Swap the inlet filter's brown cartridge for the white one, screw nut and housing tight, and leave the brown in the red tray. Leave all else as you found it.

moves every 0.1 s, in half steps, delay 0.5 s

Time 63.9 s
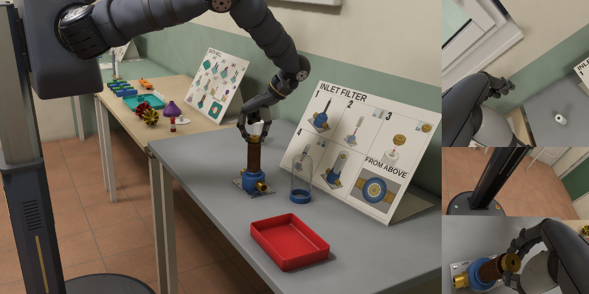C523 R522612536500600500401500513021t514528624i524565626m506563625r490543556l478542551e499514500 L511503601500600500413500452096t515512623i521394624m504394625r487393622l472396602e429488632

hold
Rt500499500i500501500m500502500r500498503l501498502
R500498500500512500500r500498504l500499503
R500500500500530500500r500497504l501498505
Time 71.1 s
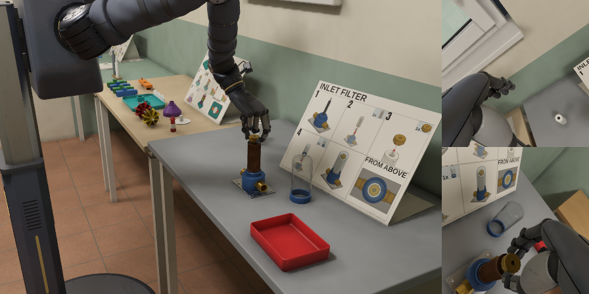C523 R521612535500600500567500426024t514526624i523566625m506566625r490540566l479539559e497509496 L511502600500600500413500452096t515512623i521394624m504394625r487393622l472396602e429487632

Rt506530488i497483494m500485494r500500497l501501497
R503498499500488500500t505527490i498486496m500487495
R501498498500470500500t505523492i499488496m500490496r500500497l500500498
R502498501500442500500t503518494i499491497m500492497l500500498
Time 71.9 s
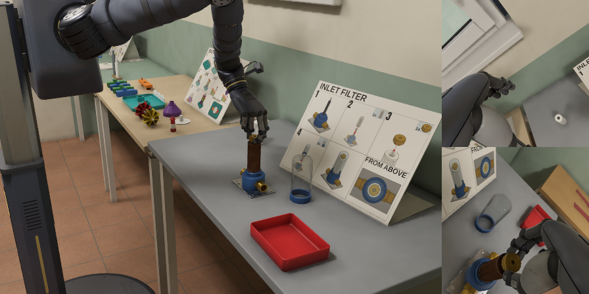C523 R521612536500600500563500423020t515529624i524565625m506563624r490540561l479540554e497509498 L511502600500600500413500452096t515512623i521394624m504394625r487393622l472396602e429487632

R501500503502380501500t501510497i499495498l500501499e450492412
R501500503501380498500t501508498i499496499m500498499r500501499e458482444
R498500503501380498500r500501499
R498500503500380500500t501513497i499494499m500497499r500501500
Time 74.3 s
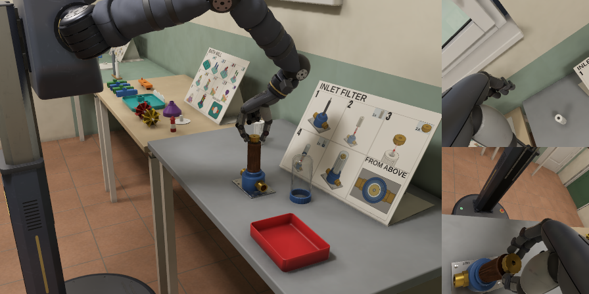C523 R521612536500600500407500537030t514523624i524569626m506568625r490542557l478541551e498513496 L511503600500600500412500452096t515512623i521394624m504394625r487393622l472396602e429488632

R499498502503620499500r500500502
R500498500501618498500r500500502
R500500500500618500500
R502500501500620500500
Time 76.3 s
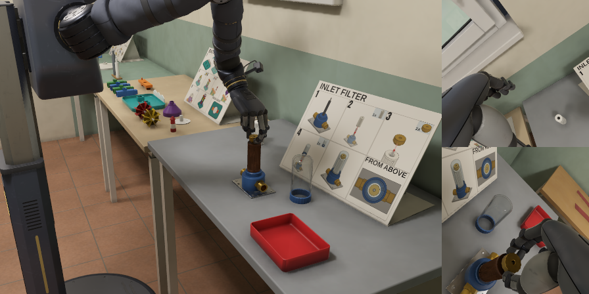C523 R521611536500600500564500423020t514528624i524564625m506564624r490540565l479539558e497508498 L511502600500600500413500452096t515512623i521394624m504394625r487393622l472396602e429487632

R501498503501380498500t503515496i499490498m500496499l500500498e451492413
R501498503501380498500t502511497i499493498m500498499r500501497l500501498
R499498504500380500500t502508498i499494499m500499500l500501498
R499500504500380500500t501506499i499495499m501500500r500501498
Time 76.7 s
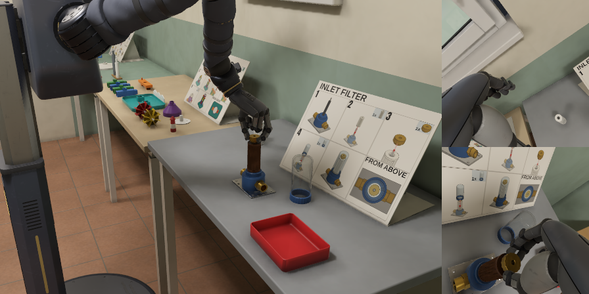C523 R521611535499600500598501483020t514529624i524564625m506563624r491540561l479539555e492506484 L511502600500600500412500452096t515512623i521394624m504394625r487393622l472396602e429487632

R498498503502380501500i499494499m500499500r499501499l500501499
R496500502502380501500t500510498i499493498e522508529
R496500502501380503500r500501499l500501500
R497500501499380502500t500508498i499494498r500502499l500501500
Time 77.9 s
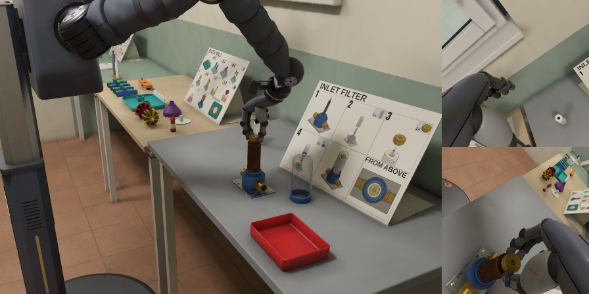C523 R522611536501600500422500562022t514528624i524565626m506565625r490543557l478542551e496509492 L511502600500600500413500452096t515512623i521394624m504394625r487393622l472396602e429487632

Rt502509498i499493498m500498499
R498498499500498500500t502508498
Ri499493498m500498499l501500500
Rr500500501l501500501
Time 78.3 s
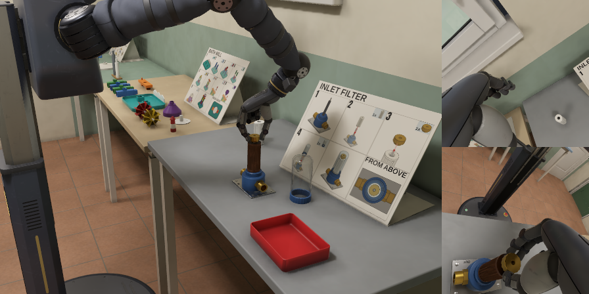C523 R522610536500600500400500504021t514528624i524564626m506564625r490543556l478542551e499514501 L511502601500600500413500452096t515512623i521394624m504394625r487393622l472396602e429488632

R498482499500510500500t503514497i499491498m500496499
R498460496500522500500t503516496i498490497m500495498
R496462481500542500500r500500499
R489484462500562500500i498489497m500495498
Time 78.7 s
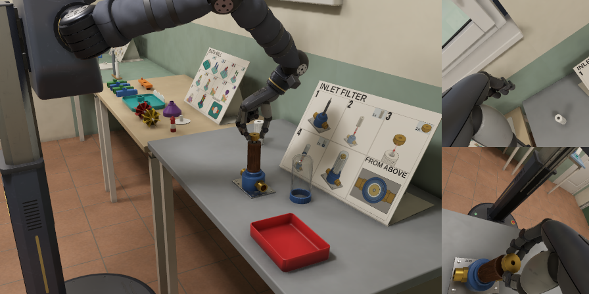C523 R521610536500600500400500498022t514527624i524564626m506564625r490543556l478542551e499514501 L511502600500600500413500452096t515512623i521394624m504394625r487393622l472396602e429487632

R486514448500580500500t502517495i498488496m500494498
R487534446500590500500t502519494i498487496m500493498l500500499
R490542450500596500500t503521493i498486495m500492497
R488542456500598500500t503522493
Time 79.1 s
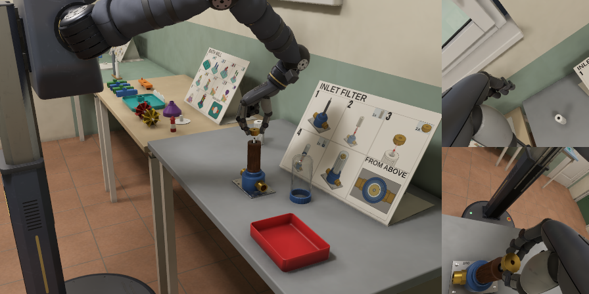C523 R521604534500600500401500514021t515528624i524564626m506564625r490543557l478542551e497510495 L511503601500600500413500452096t515512623i521394624m504394625r487393622l472396602e429487632

R487540458500598500500
R488540459500596500500
R490540460501596498500
R491544463501596498500
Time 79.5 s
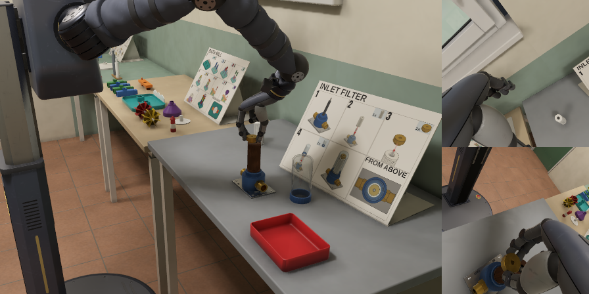C523 R519610523500600500429500571020t515528624i524564626m506563625r490543556l478542551e490511475 L511502600500600500412500452096t515512623i521394624m504394625r487393622l472396602e429487632

R491548466500596500500
R493552467500598500500
R492558471498598499500
R495566475498596499500
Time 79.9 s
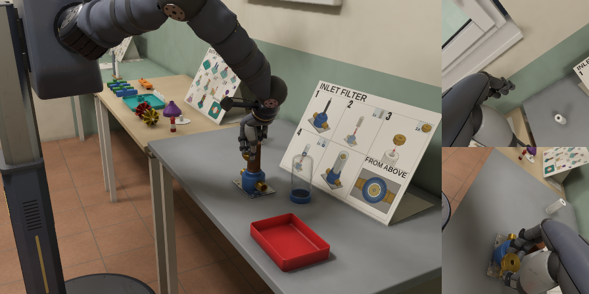C523 R516619514500600500494500600020t515528624i525564626m507563625r490543556l478542551e478514458 L511502600500600500413500452096t515512623i521394624m504394625r487393622l472396602e429487632

R497564483498580499500
R499556490498560499500
R501548491498548499500
R500540493498532499500e433618468
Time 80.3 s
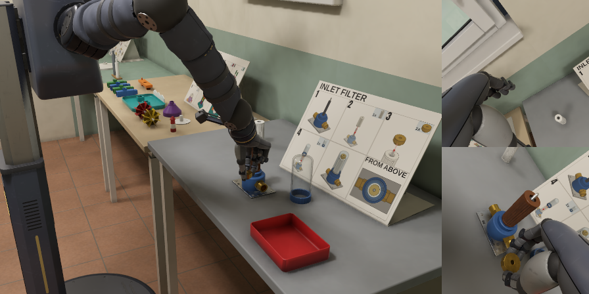C523 R515630508499600501561500579020t515528624i525564626m507563625r490543556l478542551e471520449 L511502600500600500413500452096t515512623i521394624m504394625r487393622l472396602e429487632

R499530497498514499500t503519495i498488497m499494498
R498520499t501509498i499494499m500497499
Rt500499500i499500500m501500500
R502502501t500498500i500501500m500501500
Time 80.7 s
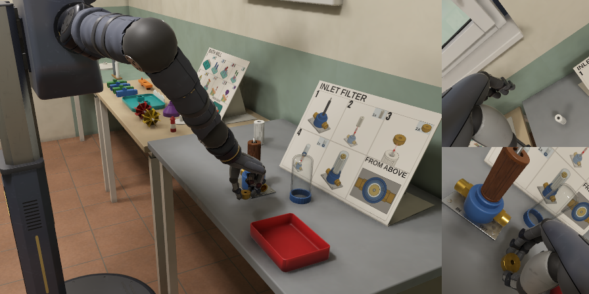C523 R514643505500600501592500540020t515528624i525564626m507563625r490543556l478542551e464540443 L511503600500600500413500452096t515512623i521394624m504394625r487393622l472396602e429487632

R502500501t500498500i500503500m500503500
Rt500497500i500504500m500504500
Rt500496500i500505500m500505500r500499502l500499502
Rt500498500i500504499m500504500r500499503l500499503
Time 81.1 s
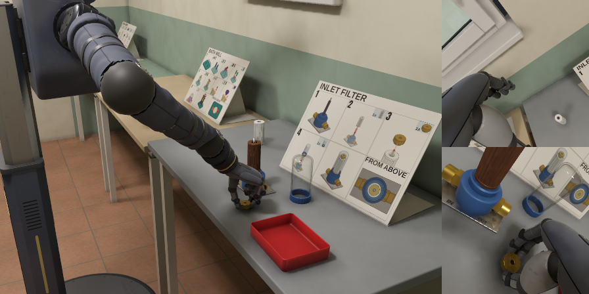C523 R514647505500600500594500534022t515527625i525565626m507564625r490543556l478542551e457552440 L511502600500600500413500452096t515512623i521394624m504394625r487393622l472396602e429487632

Ri499502499r500500505l501498506
Rr500500505l500499504
R500484500m500501500r500499503l500500502
R500462500r499500502l500500502e541428510
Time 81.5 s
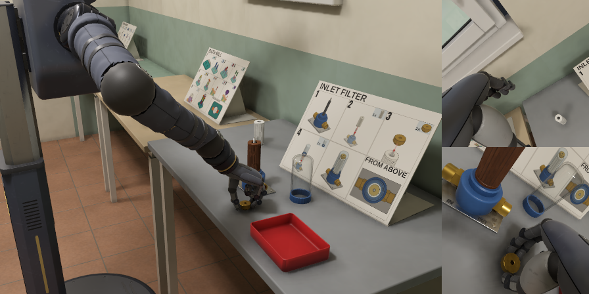C523 R514647505500600500594500535030t515523625i524569626m507568625r490542556l478542551e457552440 L511502600500600500413500452096t515512623i521394624m504394625r487393622l472396602e429487632

R500440507t500494500i500506500m500507500r499500502e577368536
R500414512500504500500t500490500i500510500m500511500r500500502e575342549
R504394512500508500500i500509500r500500502l500500502
R507388519500512500500
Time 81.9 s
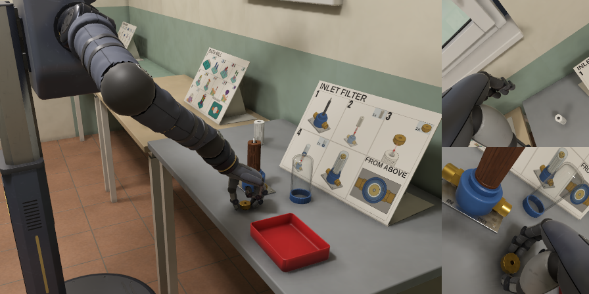C523 R514646505500600500594500535033t515523625i524571625m507570625r490542562l478540556e458550440 L511502600500600500413500452096t515512623i521394624m504394625r487393622l472396602e429487632

R508396536499512502500r500500501l501500501e513392549
R514412559499510502500r500499501e524418559
R519432581499510502500l501499501e538444566
R523452596500510500500r500499501e551464576
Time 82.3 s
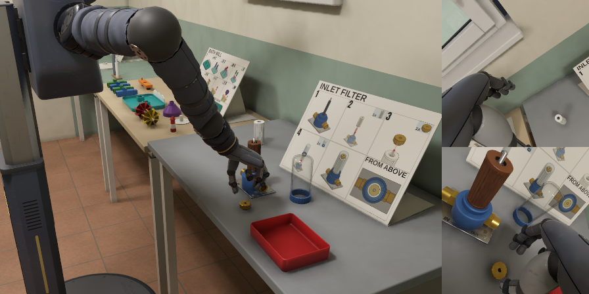C523 R515629507501600500595499532050t514515625i524579625m507580625r490541564l478540558e470521449 L511503601500600500413500452096t515512623i521394624m504394625r487393622l472396602e429488632

R523472596502508501500e553476580
R520492580
R513514554500502500500
R505542525501502498500
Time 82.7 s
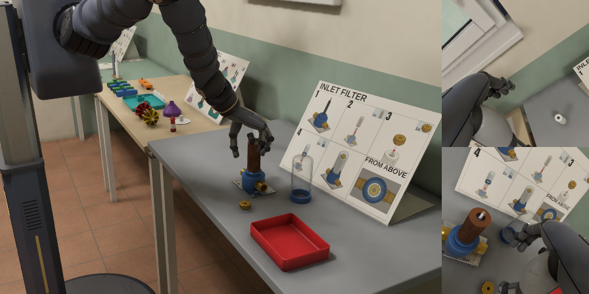C523 R517610518500600500597500524053t514513625i524581625m507582625r490541565l479539559e475503460 L510502600500600500412500452096t515512623i521394624m504394625r487393622l472396602e429487632

R501560506t500507500i500493500m500493500
R501556498t500512500i500488500m499488500
R501540498t500512500i500488500m500488500
R500520500t501501500i500499500m500499500
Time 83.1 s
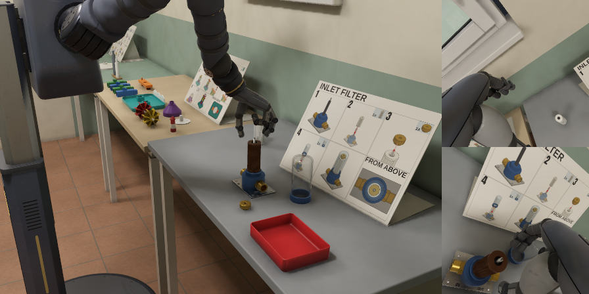C523 R521608535500600499598500520053t515513625i524581625m507582625r490540566l479539560e485501476 L511503601500600500413500452096t515512623i521394624m504394625r487393622l472396602e429487632

Rt501506498i500498499m500498499r500500499l500500499
R498500499t501513497i499495499m500495498r500500497l500500497
Rt502521494i499489498m499489497l501500497
Rt501515497i499492499m500492498r500500497
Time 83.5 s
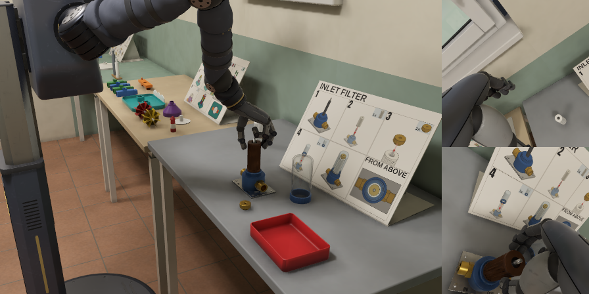C523 R522619536500600500598500520033t515522625i524571625m506571625r490540566l479539560e491511477 L511502600500600500413500452096t515512623i521394624m504394625r487393622l472396602e429487632

Rt501515496i499492498m500492498r500500497l501501497
R500490500t500516496m500492498
R500468500t500517496r500500497l500500498e488468500
R500438500r500501497l500500498
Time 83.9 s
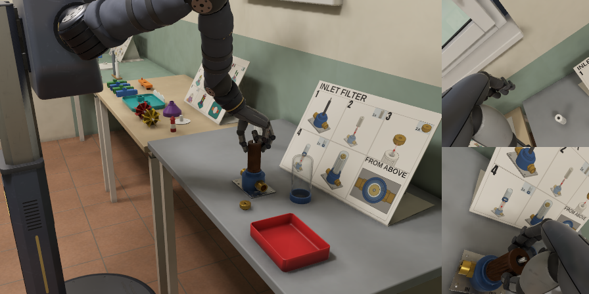C523 R521620536500600500598500520029t516525624i523569625m506570625r490540563l479539558e491512477 L511502600500600500413500452096t515512623i521394624m504394625r487393622l472396602e429487632

R500410500t500519495i499492498m499491497l500500498
R498398499t500520494i499491498r500501497l500501498e448414495
R498402499l500501498e447416501
R501422491r500501498e451450480
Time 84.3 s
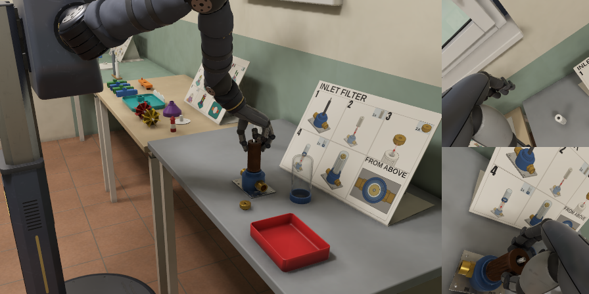C523 R521617536500600500598500520029t516525624i523568625m506569625r490540560l479540555e490509477 L511503600500600500413500452096t515512623i521394624m504394625r487393622l472396602e429487632

R507456467499502502500l500501499e457486456
R512490438499504502500e461508446
R515516414500504500500r499502499l500501499e463520443
R517532401500506500500e466526442
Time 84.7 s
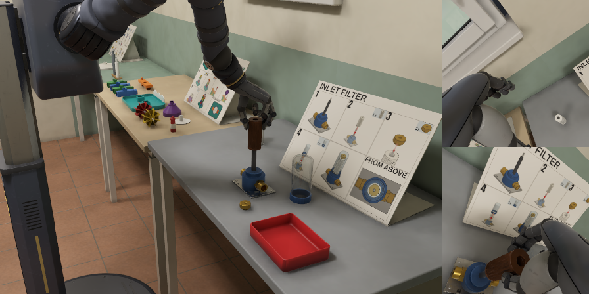C523 R521598535501600501598499520028t515526624i524568625m506570625r490541557l478540552e480493475 L511502600500600500412500452096t515512623i521394624m504394625r487393622l472396602e430487632

R518538399500508500500e469526449
R517540401500508500500e472524458
R517540401498508499500e476520468
R517540401498508499500
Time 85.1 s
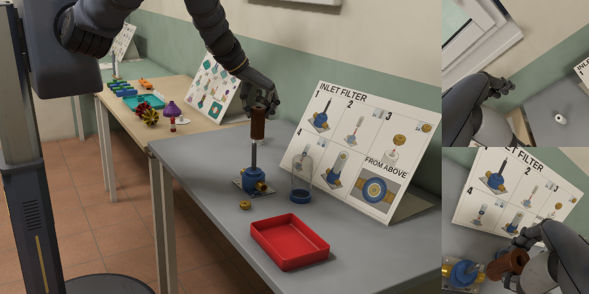C523 R524593524500600500598500518028t515526624i524568625m506570625r490542556l478541551e471493464 L511503600500600500412500452096t515512623i521394624m504394625r487393622l472396602e429488632

R518540399500508500500
R518540399500508500500
R518540399497508501500
R517540401497506501500
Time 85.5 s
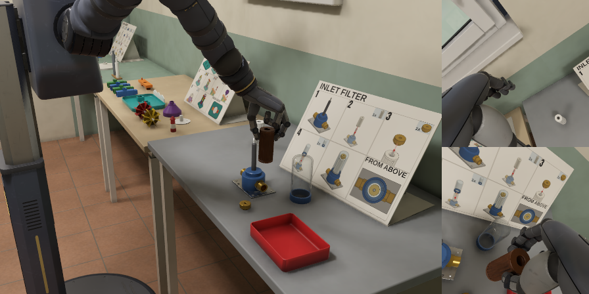C523 R527602503500600501599500512028t515526624i524568625m506570625r490543555l478542550e465498455 L511502600500600500413500452096t515512623i521394624m504394625r487393622l472396602e429487632

R516542406498506499500
R515542419500506500500
R509538442500504500500
R505530467
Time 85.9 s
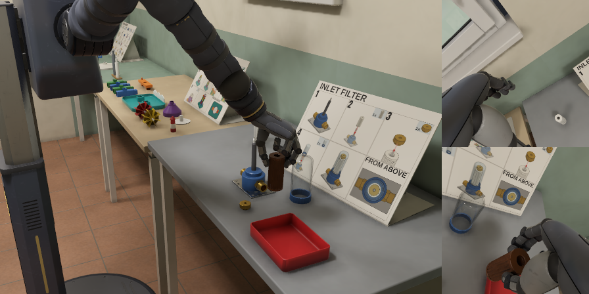C523 R531611481500600501600500506028t515526624i524568625m506570625r490543555l478542550e462503450 L511502600500600500413500452096t515512623i521394624m504394625r487393622l472396602e429487632

R502514489
hold
R499498502
hold
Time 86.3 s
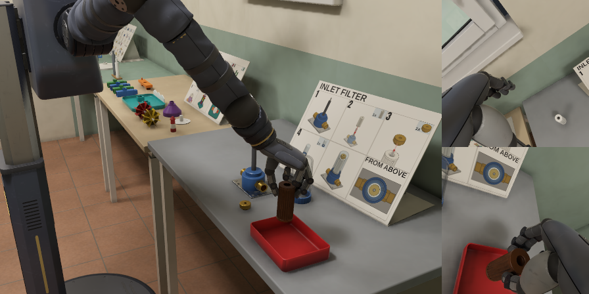C523 R534620464499600501600501503028t515526624i524568625m506570625r490543555l478542550e462510446 L511502600500600500413500452096t515512623i521394624m504394625r487393622l472396602e429487632

R500506500
R500524500
R500538500
R500544500
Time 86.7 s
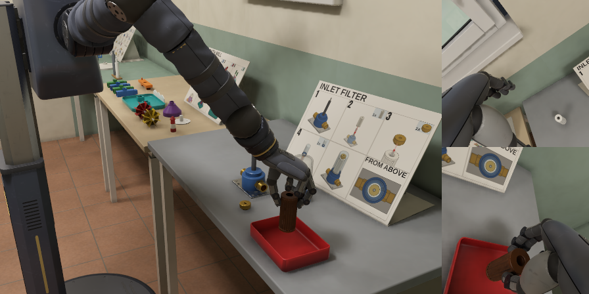C523 R535622462500600500600500503028t515526624i524568625m506570625r490543555l478542550e462512445 L511502600500600500413500452096t515512623i521394624m504394625r487393622l472396602e429487632

R500540500
R500528500
R499516502t501511497i499494499m500494498
R499508502t500502500i500499500m500499500
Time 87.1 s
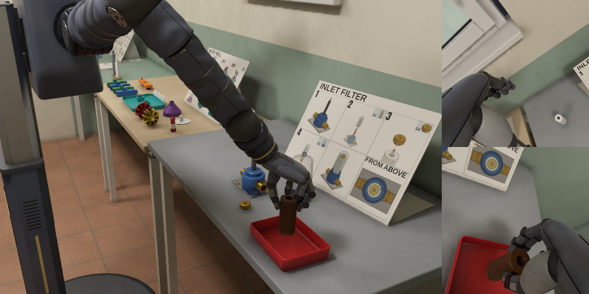C523 R535626462500600500600500503028t515526624i524568625m506570625r490543555l478542550e462517444 L511502600500600500413500452096t515512623i521394624m504394625r487393622l472396602e429487632

Rt500499500i500501500m500501500
Rt500498500i500503500m500503500
Rt500497500i500504500m500504500
Rt500495500i500506500m500506500r500499501l500499501
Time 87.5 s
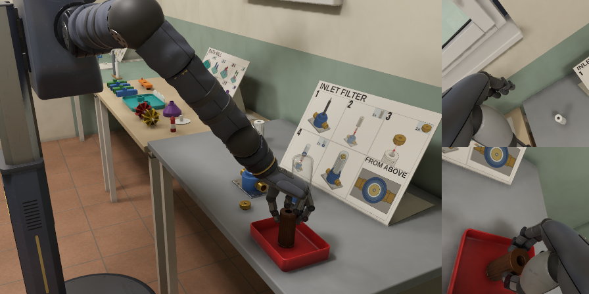C523 R535633462500600500600500503028t515526624i524568625m506570625r490543555l478542550e462524443 L511502600500600500413500452096t515512623i521394624m504394625r487393622l472396602e429487632

Rt500495500m500504500r500499502l501497503
Rr500498506l500499504
R500488500t500495500i500504500m501503500r500499504l501499503
R500466500r500499506l501500506
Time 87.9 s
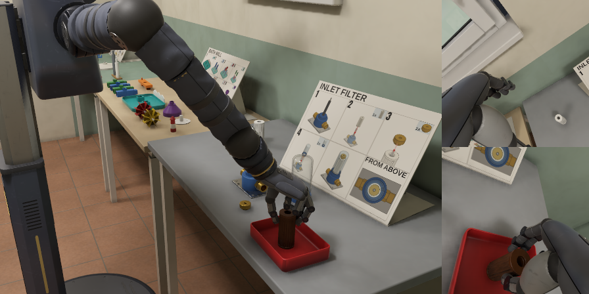C523 R535633462500600500600500503034t515523624i524571625m506573625r490543555l478542550e462524442 L511502600500600500413500452096t515512623i521394624m504394625r487393622l472396602e429487632

R501440506t501500500i500500501m501499500r500499505l501499504
R502418523t500502500i500499500m500498500r500499505l500500504e502418525
R502420530t500502500i500498500r500500502l500500502e503424528
R500454522r500500501e497462512
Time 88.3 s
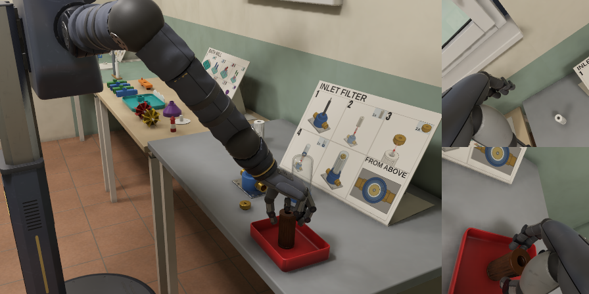C523 R535632462500600500600500503044t515518624i524576625m506577625r490541560l478540554e462523443 L511502600500600500413500452096t515512623i521394624m504394625r487393622l472396602e429487632

R500486507e489498495
Re487514487
Re485516486
Re485522483
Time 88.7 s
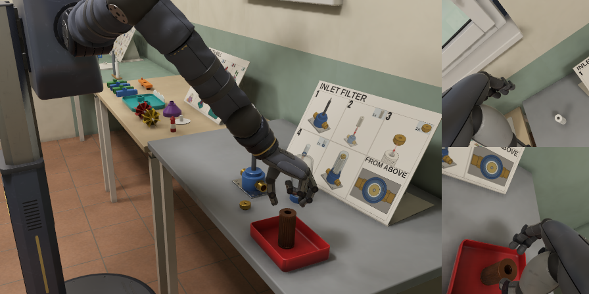C523 R535618466500600500600500503044t515517624i524576625m506577625r490540566l478539559e462509447 L511502600500600500413500452096t515512623i521394624m504394625r487393622l472396602e429487632

R499500502
Re484520485
Re480526482
Re482526484
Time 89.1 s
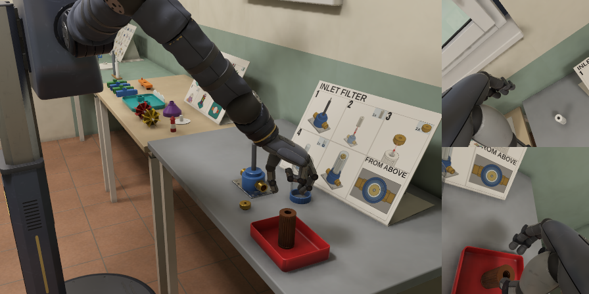C523 R535616466500600500600500503044t515517624i524576625m506577625r490540566l478539560e459510445 L511502600500600500413500452096t515512623i521394624m504394625r487393622l472396602e429487632

R501498506500502500500t500495500i500505500m500504500e489524488
R505486544m500505500e495522492
R509476585
R514478607
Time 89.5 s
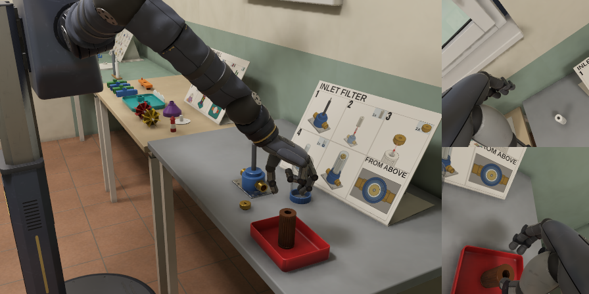C523 R535616467500600500600500503044t515517624i524576625m506577625r490540566l478539560e456515441 L511503601500600500413500452096t515512623i521394624m504394625r487393622l472396602e429488632

R515490612
R515498612
R513500611
R512500610
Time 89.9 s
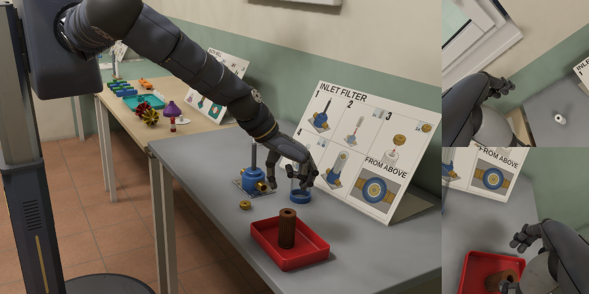C523 R536614475500600500600500502052t515513624i524581625m506581625r490540566l478539560e455520440 L511502600500600500413500452096t515512623i521394624m504394625r487393622l472396602e429488632

R509500611
R508502613
R505502613e554584564
R503502612
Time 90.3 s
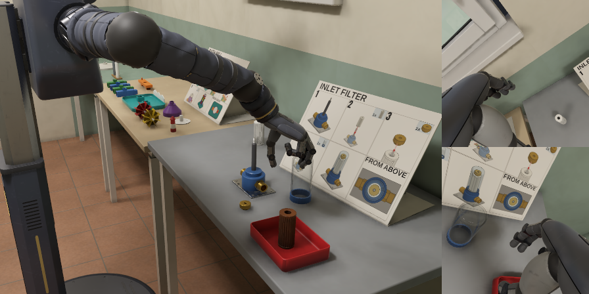C523 R539612499500600500600500502053t515513624i524581625m506581625r490540566l478539560e463536442 L511502600500600500413500452096t515512623i521394624m504394625r487393622l472396602e429488632

R503500612
R502502611
R499500612
R496502612
